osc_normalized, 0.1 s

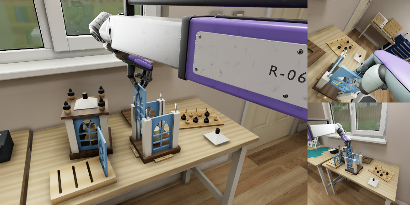R 733 100 287, 1 1 -100, 2 -100 -1, 0, tips 15 39 122, 24 53 121, 6 54 123, -7 28 65, -17 30 60. Base. Camera 107 312 550, 82 -35 -44, -38 -92 1

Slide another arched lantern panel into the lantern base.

[0.002, 0.001, -0.124, 0.000, 0.000, 0.000, 0.99, 0.000, 0.000, 0.000, 0.000, 0.000, 0.000, 0.000, 0.000, 0.000, 0.000, 0.000, 0.000, 0.000, 0.000, 0.000, 0.000, 0.000, 0.000]
